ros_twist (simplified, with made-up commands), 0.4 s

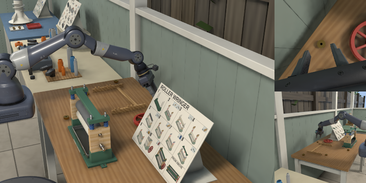R 793 -161 97, 38 -30 -87, -61 -79 1, 50. Base. Camera 15 -1758 898, 35 84 -41, 92 -39 -1

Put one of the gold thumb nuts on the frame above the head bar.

twist: {linear: {x: 0.015, y: 0.008, z: -0.013}, angular: {x: -0.02, y: -0.02, z: 0.02}}
gripper: {position: 0.050}
cmd_vel: {linear: {x: 0.000, y: 0.000}, angular: {z: 0.000}}
